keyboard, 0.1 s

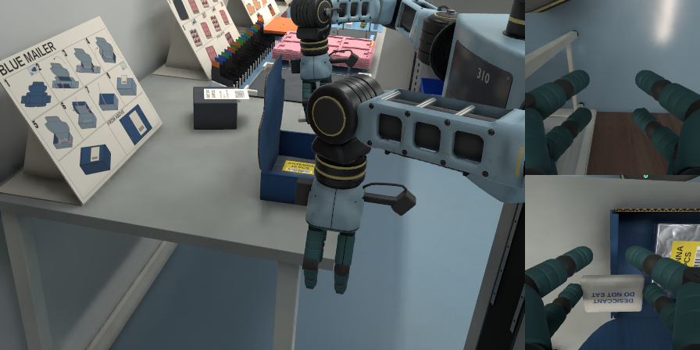R 147 472 1200, 16 99 -3, -19 0 -98, 25, tips 19 -23 129, 19 18 129, -19 35 131, -19 -35 131. L 104 450 597, 0 100 1, -22 1 -97, 36, tips 19 26 131, 19 -26 131, -19 -27 131, -19 26 131. Base. Camera 592, 2 47 88, 100 -4 0

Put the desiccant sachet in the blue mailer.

R> a5 f1 s23 i1 j1 x1
